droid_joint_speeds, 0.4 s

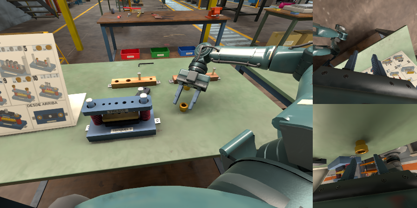R joints 104 77 -115 94 -38 91 74, 351 -317 48, -36 69 -63, -89 -46 0, 49. L joints 137 65 -107 99 113 -113 -35, 388 360 239, 0 0 -100, 94 34 0, 40. Torso joints 298. Base. Head -32 43. Camera 99 -44 381, 62 -39 -68, -53 -85 0

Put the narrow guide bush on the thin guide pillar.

[0.05, -0.38, 0.12, 0.04, -0.57, 0.45, -0.61, 0.55, 0.00, 0.00, 0.00, 0.00, 0.00, 0.00, 0.00, 0.64, 0.000, 0.000, 0.000, 0.000, 0.00, 0.00]
